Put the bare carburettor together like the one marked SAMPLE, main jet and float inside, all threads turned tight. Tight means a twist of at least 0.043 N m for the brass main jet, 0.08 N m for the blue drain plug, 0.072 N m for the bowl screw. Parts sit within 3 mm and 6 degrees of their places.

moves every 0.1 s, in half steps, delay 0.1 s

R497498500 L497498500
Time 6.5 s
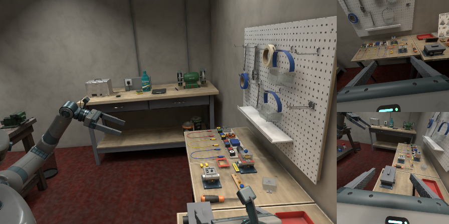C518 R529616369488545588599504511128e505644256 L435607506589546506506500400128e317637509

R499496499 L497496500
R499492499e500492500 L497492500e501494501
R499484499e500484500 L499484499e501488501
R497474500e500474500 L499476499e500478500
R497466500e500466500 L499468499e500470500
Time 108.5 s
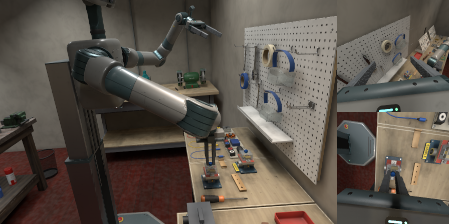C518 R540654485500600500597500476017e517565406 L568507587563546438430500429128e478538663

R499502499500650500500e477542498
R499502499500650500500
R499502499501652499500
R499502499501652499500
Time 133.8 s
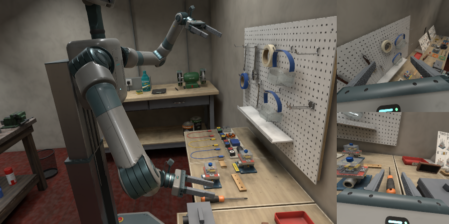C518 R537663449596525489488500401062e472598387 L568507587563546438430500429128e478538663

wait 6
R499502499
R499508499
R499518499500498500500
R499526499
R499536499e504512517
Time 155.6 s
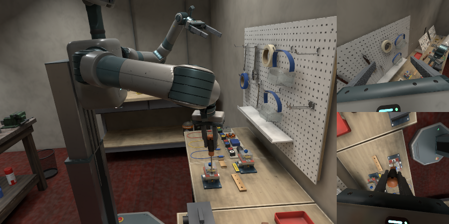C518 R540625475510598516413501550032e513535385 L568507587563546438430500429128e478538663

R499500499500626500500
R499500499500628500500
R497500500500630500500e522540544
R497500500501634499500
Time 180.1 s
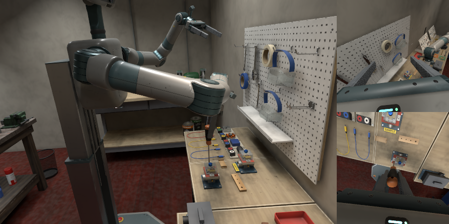C518 R540620493481598500509502400033e525549413 L568507587563546438430500429128e478537663

hold
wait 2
R499500499
R499504499
R499510499499500499500
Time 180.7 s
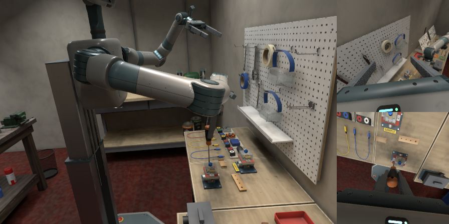C518 R540621493481598500508502400033e525549413 L568507587563546438430500429128e478537664

R499514499
R499516499
R497516497
R497512497
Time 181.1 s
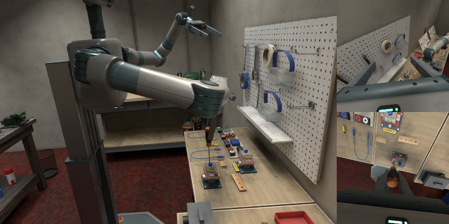C518 R541624494481598499509501400033e525551414 L568507587563546438430500429128e478537664

R497508497500504500500
R499502499500524500500
R499502499500550497500
R498502496500588497500e481514464
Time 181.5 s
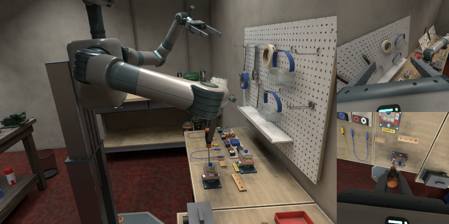C518 R540625494481598501502501400033e525552413 L568507587563546438430500429128e478537664

R498502496501618499500
R498500496501636499500
R498500496500640500500
R497500497500640500500e464540462
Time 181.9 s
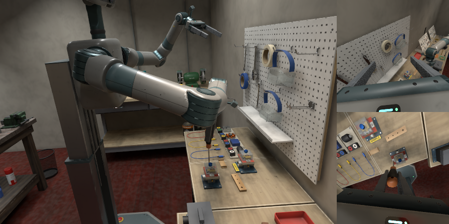C518 R540625493487598514432502427033e519556404 L568507587563546438430500429128e478538663

R497500497500636500500
R497500497500634500500
R499500499500632500500
R499500499500630500500
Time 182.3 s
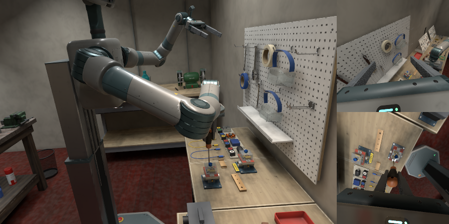C518 R540625493499598519401502487033e515561400 L568507587563546438430500429128e477537664

R499500499500630500500
R499500499500632500500
R499500499501634501500
R497500497500636500500
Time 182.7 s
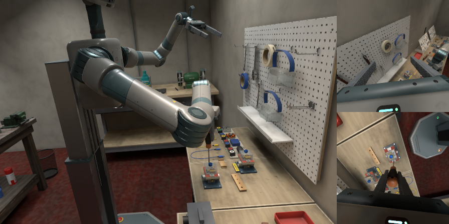C518 R540625493512598514419502559033e512568401 L568507587563546438430500429128e478537664

R497500497500638500500
R497500500500642500500
R499500499500646500500
R499500499501646499500e497556581
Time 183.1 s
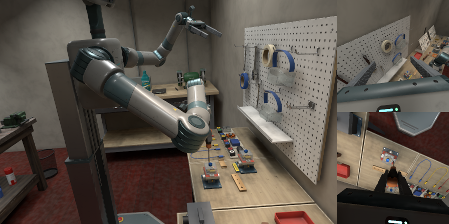C518 R540625493519598501487502599033e512577410 L568507587563546438430500429128e478537663

R499500499501642499500e506530568
R497500500501634499500e522494547
R497500500501618499500e530472530
R497500500501598499500e528468517
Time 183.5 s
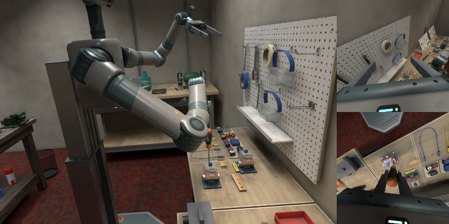C518 R540625494512598485570502572033e514581423 L568507587563546438430500429128e478537663

R499500499501566499500
Re510488504
R499500499501512499500
hold
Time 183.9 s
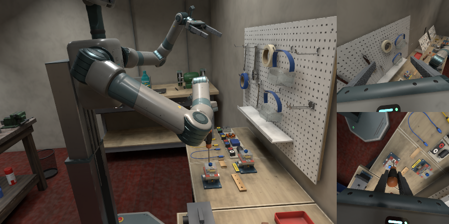C518 R540625494508598482587502549033e516579425 L568508587563546438430500429128e478538663

hold
R499496499
R499492499500496500500e508484497
R499488499500476500500e521456486
R499486499500450500500e533422470
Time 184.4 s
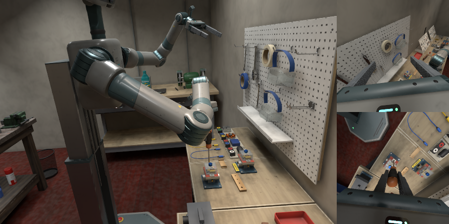C518 R540625494508598482587502548033e517578425 L568507587563546438430500429128e478538663

R497490497500414500500e543384453
R496494496500386500500e533390443
R496498496501372501500
R496498496501370501500
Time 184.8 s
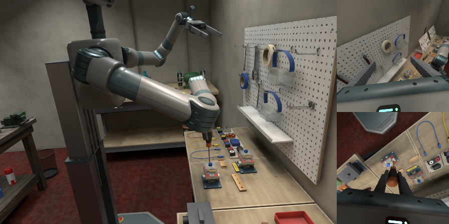C518 R540623494516598488553502585033e523559416 L568507587563546438430500429128e478537663

R498498496501370501500
R498496496500366500500
R498498496500364500500
R497498497500364500500
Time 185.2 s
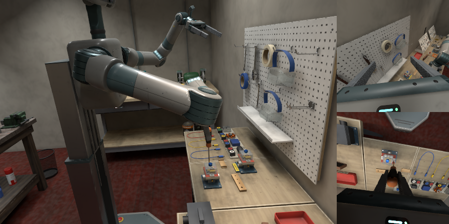C518 R540623493519598501489501599033e522554408 L568507587563546438430500429128e478537663

R500498497500368500500
R500498497500372500500
R500496497501376499500e498462479
R499498499501378499500e511434494
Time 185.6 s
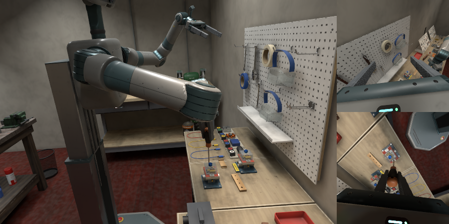C518 R540624493513598514422501563033e520548400 L568507587563546438430500429128e478537663

R499496499501378499500e523406510
R500496497500380500500e528406523
R500496497500380500500
R500496500500380500500e520468532
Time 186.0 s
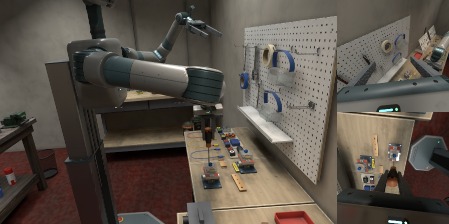C518 R540624493499598519401501488033e523533401 L568507587563546438430500429128e478538664

R499498499501378499500
R500498497501376499500
R499498499501372499500e522498550
R497498500500368500500
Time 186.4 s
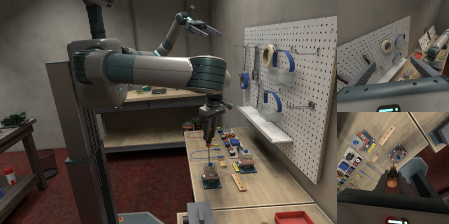C518 R540623493486598514432501426033e526531407 L568507587563546438430500429128e478537664

R497498500500362500500e526494564
R497498500500360500500
R499498499501358499500e523492567
R497498500501362499500
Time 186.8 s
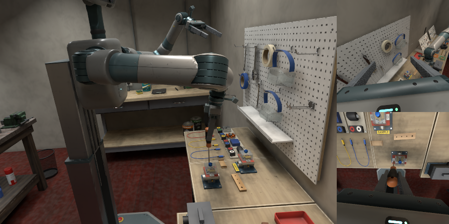C518 R540624493480598502495501400033e529530415 L568508587563546438430500429128e478537664

R497498497500380500500
R497502497500406500500
R497506497500442500500
R499510499500476500500
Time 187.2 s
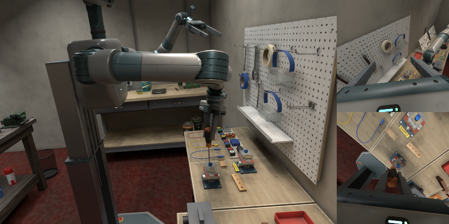C518 R540624494485598488567501425033e532529424 L568507587563546438430500429128e478538663

R499506499500514500500e500504503
R499502499500548500500
R498502496501586499500
R498502496501616499500e487512455
